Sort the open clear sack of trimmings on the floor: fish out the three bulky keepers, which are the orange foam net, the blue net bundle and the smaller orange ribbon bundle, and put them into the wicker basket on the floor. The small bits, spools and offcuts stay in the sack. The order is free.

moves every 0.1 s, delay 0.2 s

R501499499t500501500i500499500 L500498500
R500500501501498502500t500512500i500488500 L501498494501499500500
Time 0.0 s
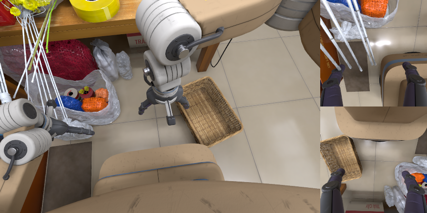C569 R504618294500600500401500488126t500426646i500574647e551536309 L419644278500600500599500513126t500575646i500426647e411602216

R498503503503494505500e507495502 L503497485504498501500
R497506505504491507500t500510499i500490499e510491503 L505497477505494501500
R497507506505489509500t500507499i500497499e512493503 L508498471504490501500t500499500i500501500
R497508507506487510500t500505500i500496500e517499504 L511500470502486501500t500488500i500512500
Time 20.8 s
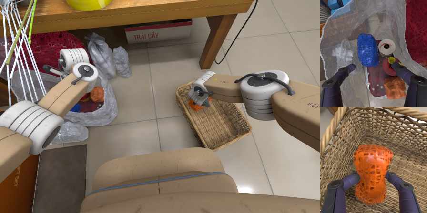C569 R553691330527591530570503428035t500471646i500523647e560582286 L400652322446584492506513599084t500550646i500450647e431583267

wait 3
Rt500501500i500498499 L490506494501499501500
Rt500492501i500509501 L479516489501497503500
Rt500479501i500525501 L475521488501496504500
Rt500474499i500532499 L477522489501497503500
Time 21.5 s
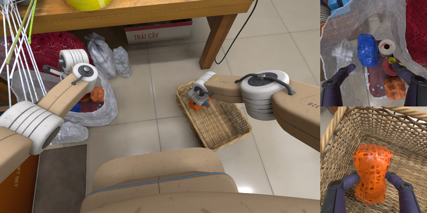C569 R553691330527591530570503428035t500471646i500523647e560582286 L399653322445583493505512599084t500550646i500450647e430583267

Rt500478498i500528497 L483519492501498502500e496498502
Rt500489499i500519497 L488516495e497496504
Rt500497500i500506499 L494508497e499496504
Ri500500501 Le500498502
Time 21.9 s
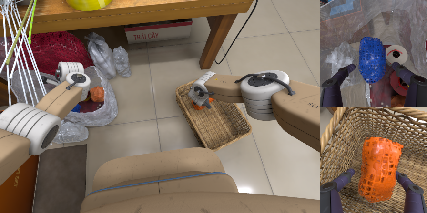C570 R556692333527591530571503429091t500445646i500552647e563583289 L392664318442581489499512599084t500550646i500450647e433584268

Rt500501500 L500498498
Ri500498500 Lt500494500i500506500
Ri500499500 Lt500488500i500512500
Lt500489500i500512500
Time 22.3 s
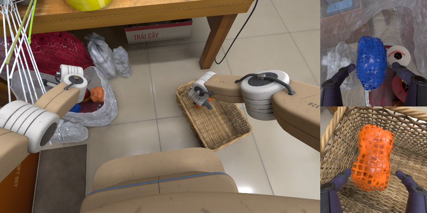C570 R556692333527591531571503429100t500442646i500558647e563583289 L391667318442581490499512599083t500550646i500450647e432583269

Lt500493500i500512500
Lt500490500i500512500
Lt500489500i500510500
Lt500495499i500508498
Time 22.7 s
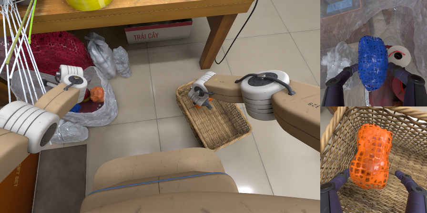C570 R556692333527591531571503429098t500442646i500557647e563583289 L391667318442581490499512599060t500539646i500463647e432583269

Lt500489497i500517496
Lt500486496i500522494
hold
Lt500491498i500512497
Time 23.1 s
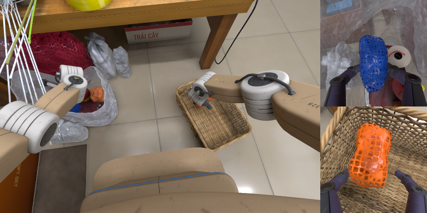C570 R556692333527591531571503429098t500442646i500557647e563583289 L391667318442581490499512599040t500530645i500473646e432583269

Lt500495500i500505500
Lt500498501i500501501
Li500500501
Li500501500
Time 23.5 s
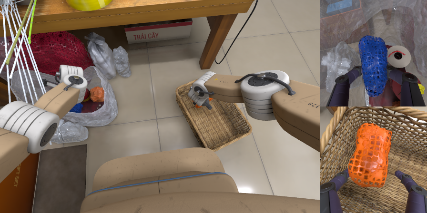C570 R556692333527591531571503429098t500442646i500557647e563583289 L391667318442581490499512599019t500521644i500485644e432583269

Lt500498500i500501500
R501497499 Lt500499500i500501500
Li500501500
Lt500499500i500501500
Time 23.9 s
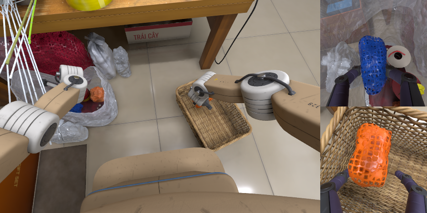C570 R556692333527591531571503429098t500442646i500557647e563583289 L391667318442581490499512599025t500522646i500481646e432583269

Li500501500
hold
R497491498 L504492499t500499500
R491480497500501501500 L512482500499501499500
R483470497499502503500 L522472499497502497500
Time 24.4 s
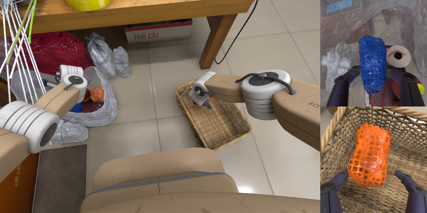C570 R556691333527591531571503429098t500442646i500557647e564583289 L391667318442581490499512599027t500523646i500479647e432583269

R474466497498503506500 L531467499494503495500i500502499
R466465498498505509500 L538465500492505494500
R462466497498507512500 L541463502492506493500
R464468494498508514500 L541462505493506492500e505486513
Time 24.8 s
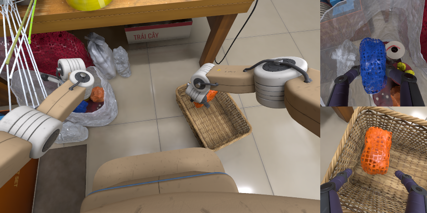C570 R548681332523593529569506428098t500442646i500557647e569577295 L400658318445583488502516599028t500524646i500479647e434585267

R471470492499508515500 L539460508494505492500e504483516
R477474491499508516500 L534459513496505492500
R479475491499508516500 L529457518499504492500
R478476491498508516500t500501500i500497500 L525455523502503493500i500502500e517470520
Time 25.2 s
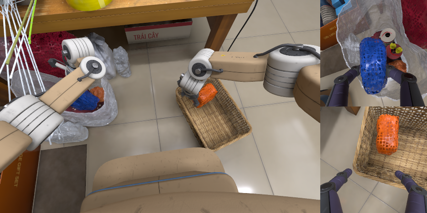C569 R530667327508596526557517420098t500442646i500557647e571571296 L414642320454588486515523596028t500524646i500479647e431580270

R476477492497508516500t500506501i500490501 L521455526505502493500e521468519
R475477493497508517500t500502500i500497500 L521457528507501492500
R475478493497508517500t500507500i500490500 L522462528510500491500
R475478492496507516500t500499500i500498500e510499499 L528475521511499489500
